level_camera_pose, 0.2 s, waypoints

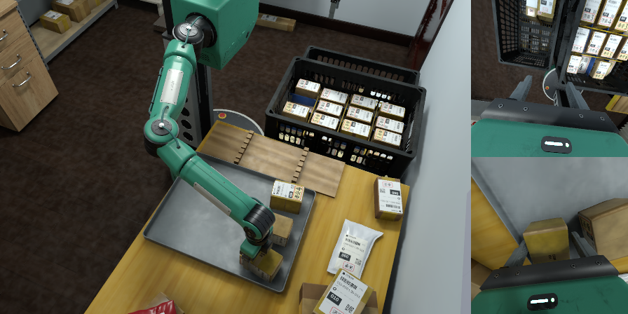R 59 1112 484, 0 100 0, 56 0 83, 89. L 407 865 1446, 0 100 1, -39 1 -92, 72. Base. Camera 1916, 0 79 61, 100 0 0
R515778371500600500556500583089 L602716612500600501461501408072 B500500500

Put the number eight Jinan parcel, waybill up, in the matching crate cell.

R515778371500600499556500583089
